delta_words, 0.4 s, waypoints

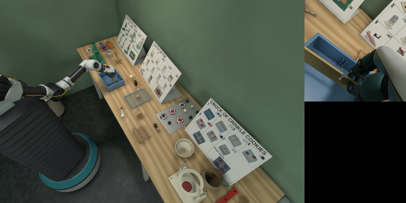R -328 983 1000, 4 100 5, 80 -6 60, 0, tips 15 39 124, 24 54 125, 6 52 126, -10 43 56, -22 42 51. Base. Camera 1072, 0 80 60, 100 0 0

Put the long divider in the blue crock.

R down 10 tipaway 0t502517493i498493497m499490495r500500500l500500500
